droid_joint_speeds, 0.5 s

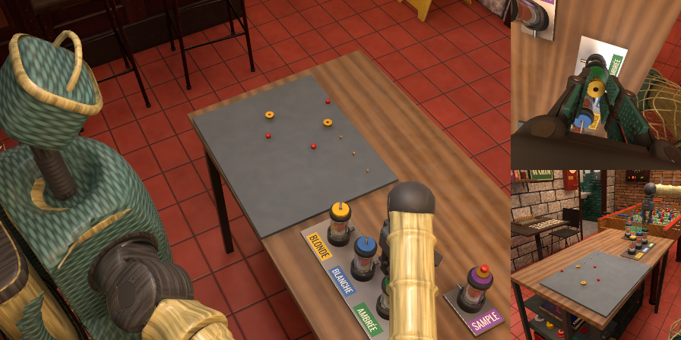R joints 126 85 65 127 -81 -96 -33, 523 -442 1036, 0 0 -100, -97 26 0, 24. Torso joints 624. Base. Camera -52 -791 2124, 37 54 -76, 77 -63 -7

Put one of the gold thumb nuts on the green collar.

[-0.03, 0.01, -0.04, 0.01, -0.05, 0.05, 0.00, 0.86, 0.000, 0.000, 0.000, 0.000]
